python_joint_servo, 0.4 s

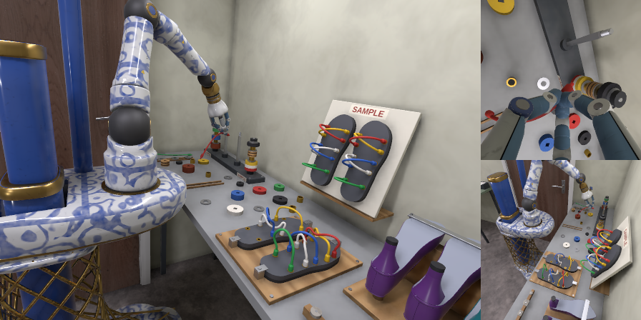R joints -77 22 -48 111 16 28 68, 493 280 217, 44 13 -89, 66 -72 22, 0, tips 0 -6 148, 2 3 145, -7 7 148. Torso joints 536. Base. Camera -50 -770 451, 50 82 -29, 86 -50 9
arm.servo_j([-1.349, 0.386, -0.835, 1.945, 0.284, 0.487, 1.180])
arm.gripper.move(0.000)
arm.move_thumb(0.000, -0.006, 0.148)
arm.move_index(0.002, 0.003, 0.145)
arm.move_middle(-0.007, 0.007, 0.148)
torso.move(0.536)
base.move(0.000, 0.000, 0.000)

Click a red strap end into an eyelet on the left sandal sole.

arm.servo_j([-1.433, 0.314, -1.078, 2.012, 0.170, 0.652, 1.423])
arm.gripper.move(0.058)
arm.move_thumb(0.000, 0.030, 0.116)
arm.move_index(-0.035, -0.020, 0.101)
arm.move_middle(0.035, -0.020, 0.099)
